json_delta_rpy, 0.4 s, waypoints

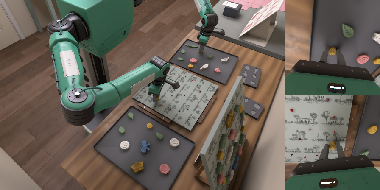R 485 -116 47, 0 0 -100, 20 -98 0, 26. L 500 405 18, 0 0 -100, 12 -99 0, 27. Base. Camera 779 -651 810, -37 52 -77, 82 58 0

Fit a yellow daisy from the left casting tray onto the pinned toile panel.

{"right": {"position": {"x": 0.3, "y": 0.4, "z": -4.5}, "rotation": {"roll": -0.1, "pitch": 0.1, "yaw": 0.5}, "grip": 0.00}, "left": {"position": {"x": 0.0, "y": 0.2, "z": -0.3}, "rotation": {"roll": 0.0, "pitch": -0.1, "yaw": 0.1}, "grip": 0.00}, "base": {"forward": -0.1, "left": -0.1, "turn_left": 0.0}}
